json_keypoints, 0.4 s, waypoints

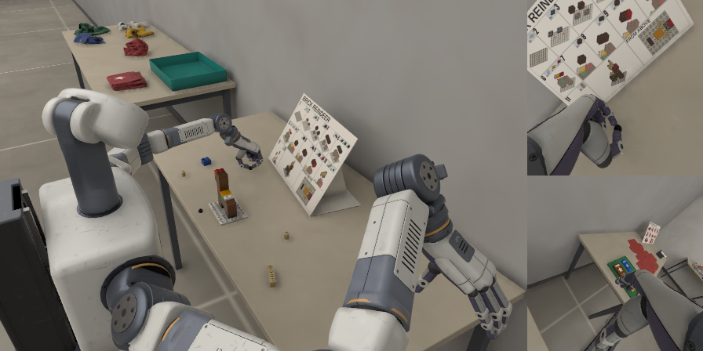R 499 -438 328, 0 0 -100, 42 -91 0, 96, tips 15 -12 123, 21 106 124, 4 106 125, -13 107 122, -28 104 102. L 622 542 33, 0 0 -100, -96 28 0, 3, tips 18 -32 107, 19 -57 109, 6 -44 66, -10 -41 59, -22 -40 54. Base. Camera 25 -700 853, 39 75 -53, 88 -48 -2
{"right": {"points": [498.2, -438.3, 448.1, 474.1, -385.9, 327.9, 523.2, -491.1, 328.2], "thumb": [15.0, -12.0, 123.1], "index": [21.1, 105.6, 124.2], "middle": [4.0, 106.3, 125.3], "ring": [-12.5, 106.7, 121.6], "little": [-28.1, 104.4, 102.2]}, "left": {"points": [622.7, 542.3, 153.2, 611.4, 545.7, 33.2, 633.6, 539.2, 33.2], "thumb": [18.0, -32.4, 107.2], "index": [18.6, -57.3, 109.0], "middle": [6.4, -43.8, 66.2], "ring": [-10.1, -41.5, 59.2], "little": [-21.5, -40.4, 53.6]}, "base": [0.0, 0.0, 0.000]}

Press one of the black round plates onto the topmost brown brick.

{"right": {"points": [497.8, -438.5, 448.5, 473.7, -386.1, 328.3, 522.7, -491.2, 328.7]}, "left": {"points": [529.2, 474.6, 241.1, 521.5, 481.8, 121.1, 536.6, 468.5, 121.1], "thumb": [17.6, -36.1, 104.7], "index": [19.5, -51.9, 106.3], "middle": [6.4, -44.1, 66.1], "ring": [-10.5, -41.8, 59.0], "little": [-21.0, -40.5, 53.9]}}
